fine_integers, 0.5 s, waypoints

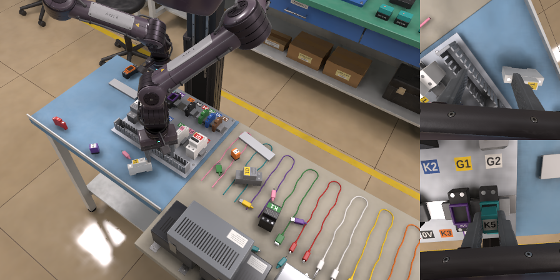R 211 -41 871, -1 0 -100, -21 -98 0, 20. L 525 114 906, 0 0 -100, 64 -77 0, 64. Base. Camera 1050 465 1813, -57 -20 -80, -38 92 4
21087,-4122,87134,31214,-3374,-81,1967,52480,11421,90634,-29559,-10632,-64,6370,0,0,0

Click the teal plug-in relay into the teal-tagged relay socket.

21062,-4199,84951,31184,-3488,-56,17,52485,11382,90599,-29558,-10628,-52,6370,-1,11,-4
